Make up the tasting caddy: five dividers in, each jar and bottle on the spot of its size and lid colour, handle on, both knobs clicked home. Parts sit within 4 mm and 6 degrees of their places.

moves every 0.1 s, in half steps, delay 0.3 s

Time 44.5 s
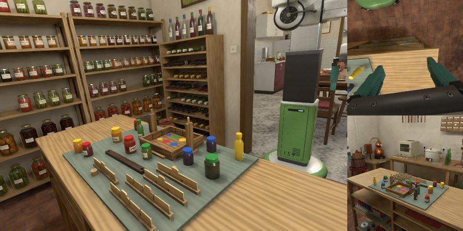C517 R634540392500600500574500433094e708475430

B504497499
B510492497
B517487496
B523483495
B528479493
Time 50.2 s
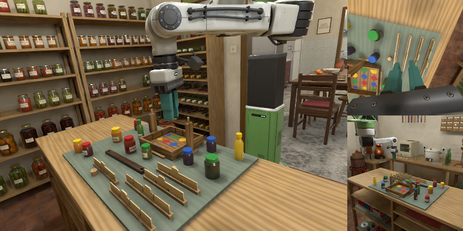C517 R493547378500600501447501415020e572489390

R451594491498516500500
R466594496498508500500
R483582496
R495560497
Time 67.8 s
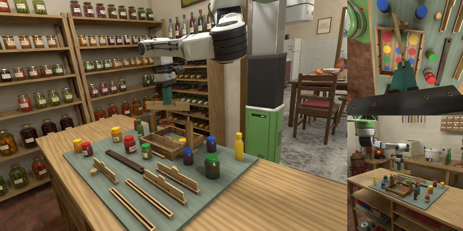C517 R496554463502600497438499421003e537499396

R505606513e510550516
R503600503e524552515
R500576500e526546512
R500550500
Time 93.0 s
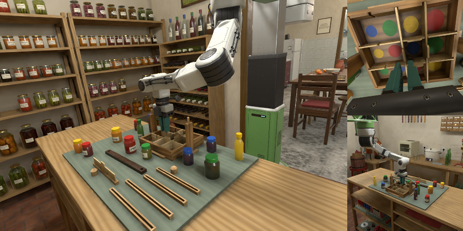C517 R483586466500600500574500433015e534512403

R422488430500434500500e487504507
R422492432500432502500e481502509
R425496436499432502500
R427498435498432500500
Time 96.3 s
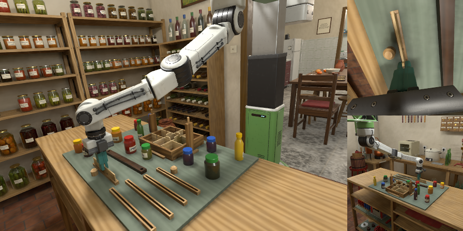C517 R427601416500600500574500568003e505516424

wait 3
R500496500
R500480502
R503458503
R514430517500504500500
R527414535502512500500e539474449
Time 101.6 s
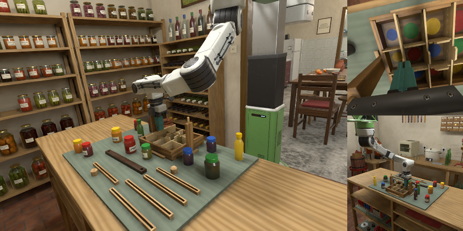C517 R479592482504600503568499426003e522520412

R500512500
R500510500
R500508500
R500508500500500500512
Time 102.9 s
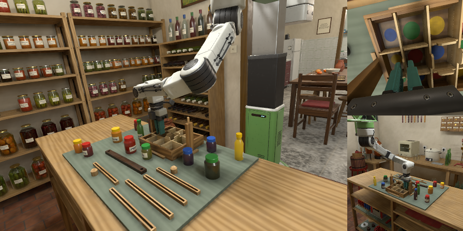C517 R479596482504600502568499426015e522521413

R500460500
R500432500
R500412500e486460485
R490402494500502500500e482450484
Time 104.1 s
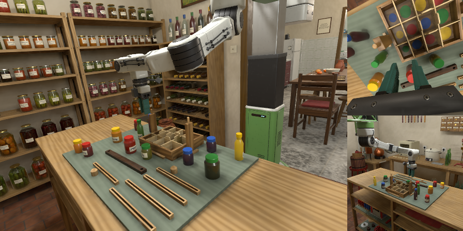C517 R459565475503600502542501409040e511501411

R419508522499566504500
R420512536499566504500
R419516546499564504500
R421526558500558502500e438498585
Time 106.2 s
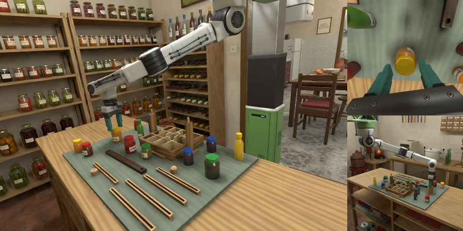C517 R418591495500600500446500416059e484508452

R500498500500498500460
R500500500500500500460
hold
R500500502500500500460
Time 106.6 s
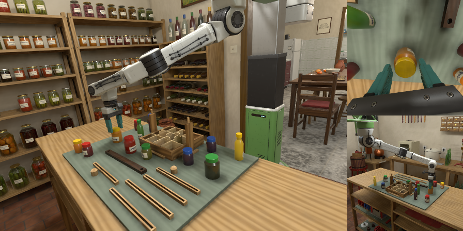C517 R418591495500600500447500415059e484508452

R500498502500500500460
R500496502500500500490
R502482500500500500490e498484490
R505460497500500500490
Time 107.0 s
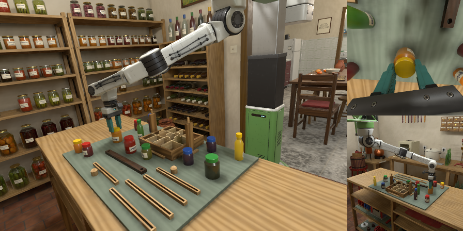C517 R418591495500600500447500415043e484508452

R517436486
R536422477500502500500
R555424462500504500500
R571438452500506500500e538468411
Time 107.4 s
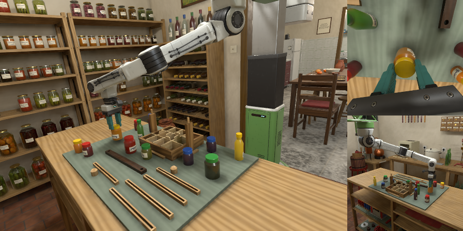C517 R419584494500600500446500416043e484504447

R582454445500506498500e552474407
R585464443500508498500e556480415
R587474442501510498500e564486417
R588480440502510500500e570488422
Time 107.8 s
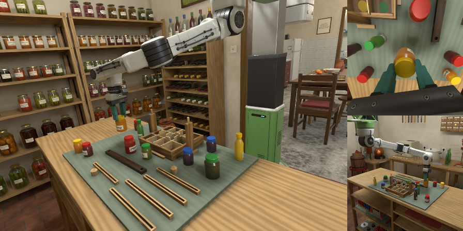C517 R433571485499600500443499418043e492498429

R590484439500512500500e575490426
R591486441500512498500e576488432
R591490441500512498500e580488438
R590492439500512498500e585488443
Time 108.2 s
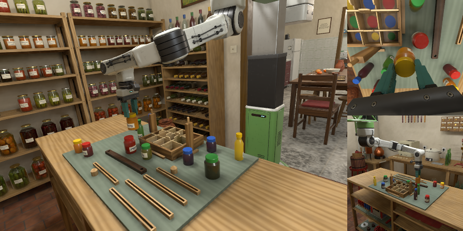C517 R451567473499600500437500422042e507495412

R590494439500510500500e594486445
R590498439500510500500e599486449
R588502440500510498500e599490458
R587508442500508498500e600486464
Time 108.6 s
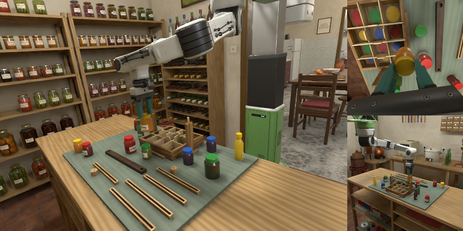C517 R470565460500600500431500428041e525492399

R577522451
R560534461500504500500
R534538478
R514532490
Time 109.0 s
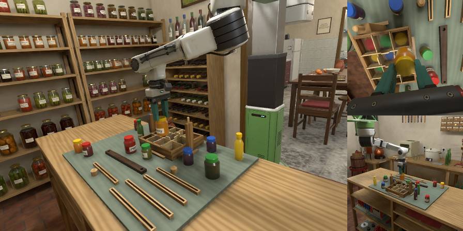C517 R488568448500600500427500431041e546490392

R502518500
hold
R500498500
hold
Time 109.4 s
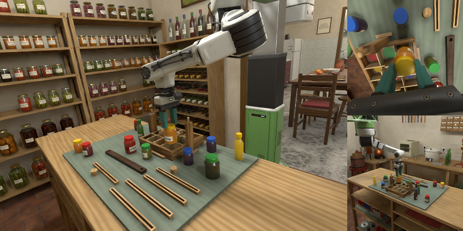C517 R493575445500600500426500432041e552494391

hold
R500498502
R501502504502500501500
R501516504
R500530502
R500538502
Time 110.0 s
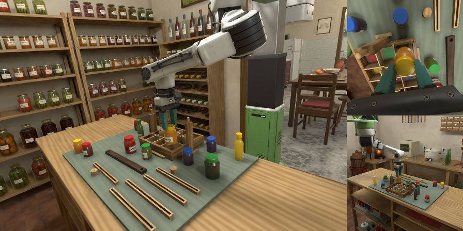C517 R493575445500600501426500432041e552494391

R500538500
R500532500
R500526500
R500518500
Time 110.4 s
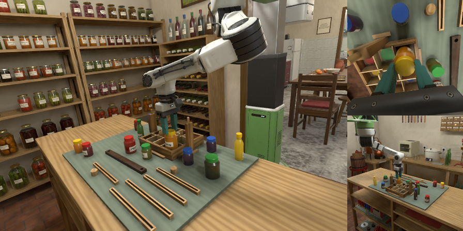C517 R493583445499600501426500432041e552499392

R500512502e494502501
R500506502
R500502500500500500510
hold
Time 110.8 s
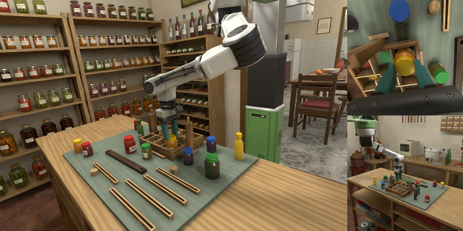C517 R493588445499600501426500432041e552502393

hold
hold
R500502500
hold
hold
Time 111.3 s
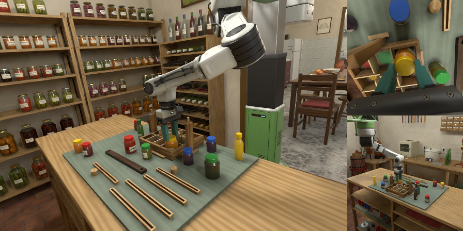C517 R493588445499600501426500432049e552501393

hold
R500482500
R501464498500500500508
R506450482
R513446460
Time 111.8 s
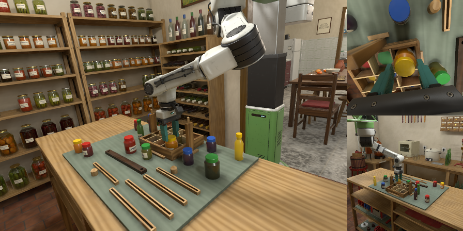C517 R493588445499600501426500432051e552501393

R523454435
R535468415
R545482407498500500500e584456492
R552490409e593480502
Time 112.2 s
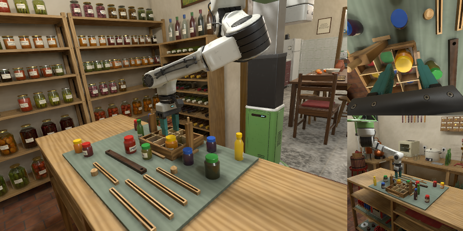C517 R495578439499600501426500432052e559493390

R560496416e604502512
R569502420500500498500e603508518
R575508426e603516527
R577512434e596514530
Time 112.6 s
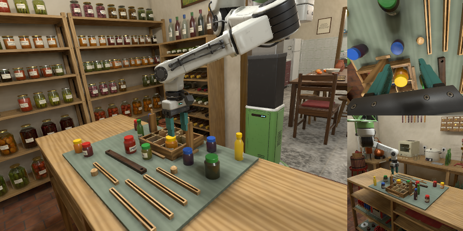C517 R505574421499600500426500433059e580488390

R575522445
R565532455
R543534473
R522530489
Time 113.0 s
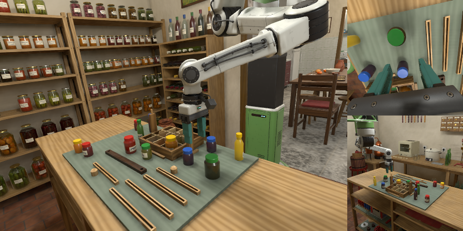C517 R521576405500600500426500433059e600490396

R507518496
R502506500
hold
hold
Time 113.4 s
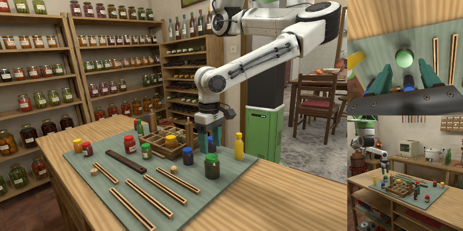C517 R529583400500600500426500433059e605492399

R500516500
R500532500
R500540500
R500534500498500500500
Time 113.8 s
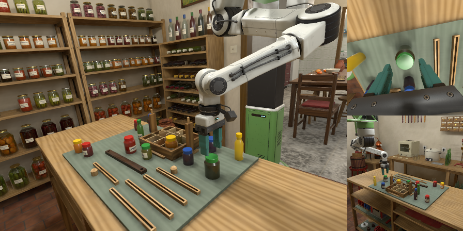C517 R529584400500600500426500433059e605493399

R500520502
R500506500
hold
R500498500500500500460
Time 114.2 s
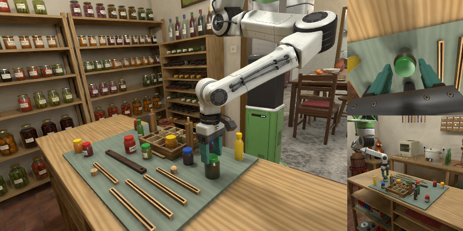C517 R529591400500600500426500433059e604498400

R500498500500500500460
R500498500500500500460
hold
R500500500500500500460
R500500500500500500460
R500500500500500500490
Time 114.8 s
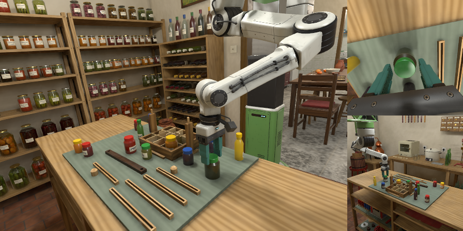C517 R529591400500600500426500433051e604498400

R500500500500500500490
R500498500500500500490
R500482500
R500462502
R499432504e506454492
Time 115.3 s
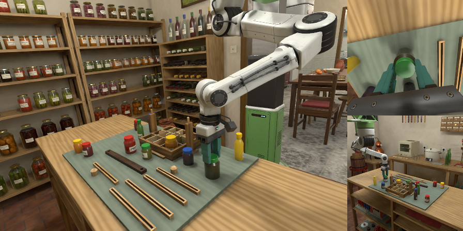C517 R529591400500600500426500433043e604498400

R495408512e512460497
R491396521e515474503
R487400532e511490503
R482406543e498496499
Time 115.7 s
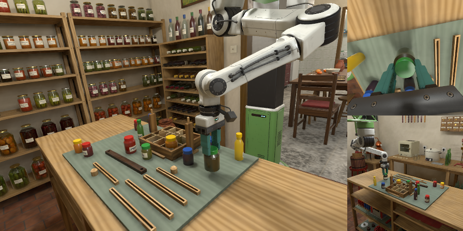C517 R528578401500600499426500433043e606491399

R476414555
R469426569e463496482
R465438578e447502478
R461452587
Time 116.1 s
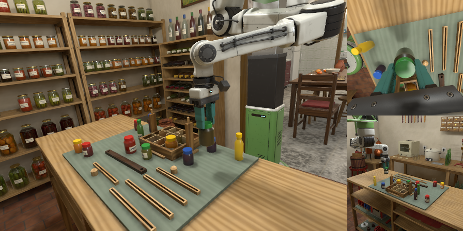C517 R524558410500600499426499433043e605488398

R460464592
R459476596
R460486598
R460492598
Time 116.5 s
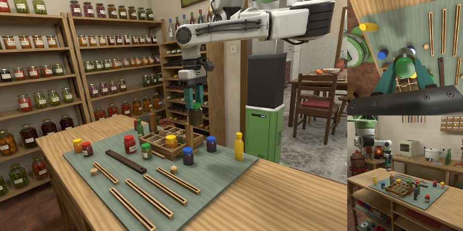C517 R517548428500600499426499433043e591489393

R459500594
R465516578e392522503
R477538557e426528510
R489564529e470540513
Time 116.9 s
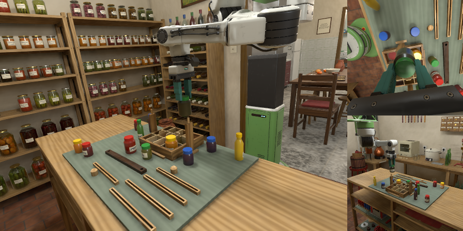C517 R508546448500600499426499433043e566493390

R497586511e503550514
R500592502e516548515
R500586500
R500564500
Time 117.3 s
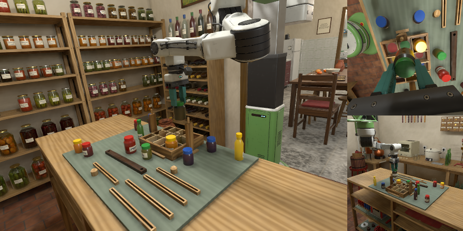C517 R505559456500600500426500432043e557501392

R502542500
R502518500
R500504500
hold
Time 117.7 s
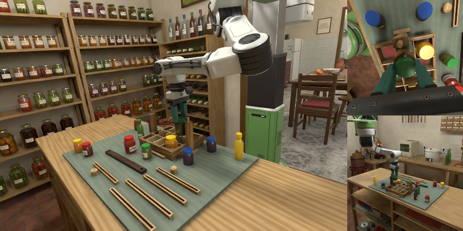C517 R505574456500600500426500433043e560508395

hold
R500502500
R500510498
R500522498
R500532500
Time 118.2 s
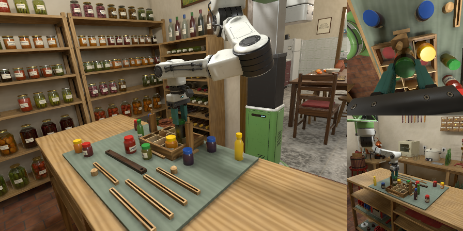C517 R505575456500600500426500433043e560509395

R500538502
R500538500
R502532500
R500526500
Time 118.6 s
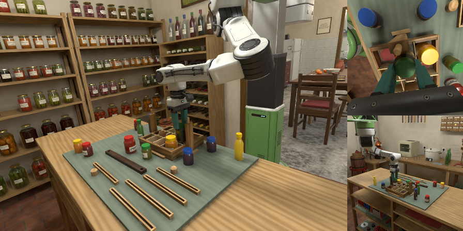C517 R504582456500600500426500433043e561512396

R500518500
R500512500
R500506500
R500504502500500500510
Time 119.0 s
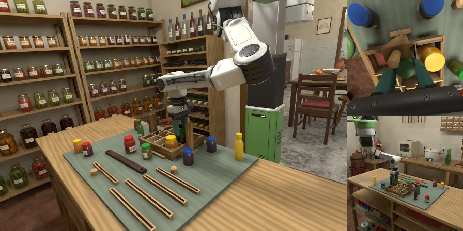C517 R505588456500600500426500433043e561514397

R500500502500500500509
hold
hold
R500500500
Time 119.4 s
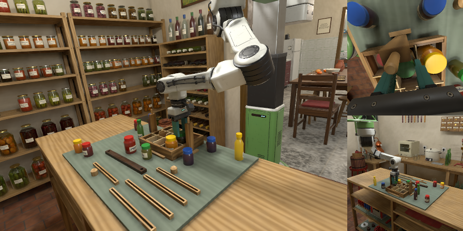C517 R505589456500600499426499433043e561515398

hold
hold
hold
R500482500
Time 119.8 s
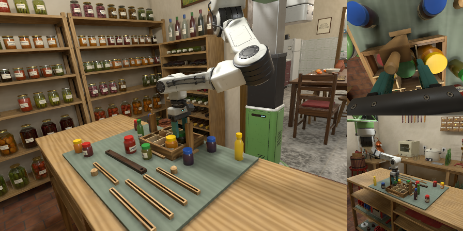C517 R504589456500600500426500433052e561515398

R498462500500500500508
R480446503
R455440503
R427450505
R407466508
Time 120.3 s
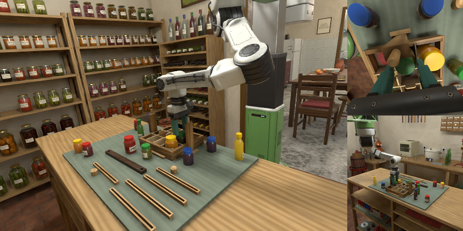C517 R504584456500600500426500432052e559512397

R395480509e408494518
R393490509e409492522
R393496509e414494527
R393500509e417496532
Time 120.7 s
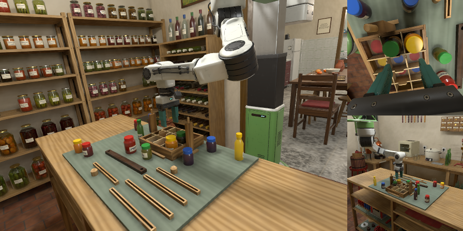C517 R488575457500600500426500433060e542510399

R391506508500498502500e421498538
R393512507e425498541
R403522507
R417532506
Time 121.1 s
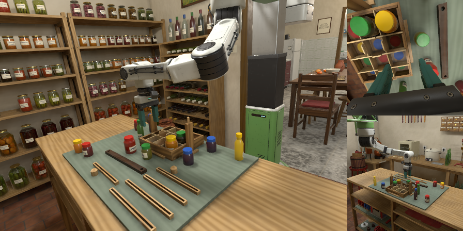C517 R465574459501600500426500433060e524509406

R445536503
R474532502
R492520500
hold
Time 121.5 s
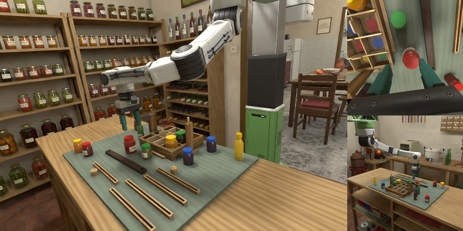C517 R445579461500600500427501432060e512511414

hold
hold
hold
R500516498
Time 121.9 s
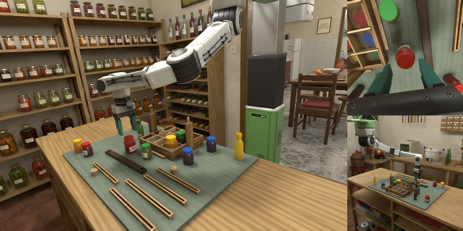C517 R443583461500600500427500432060e512512415

R499534496500502500500
R501540498
R502534500
R500520502
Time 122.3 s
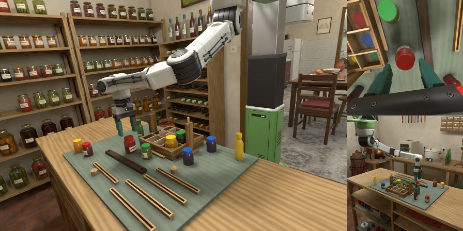C517 R443587460500600500426500432060e512514416

R500506500500500500500
hold
R500500500500500500460
R500500500500500500460
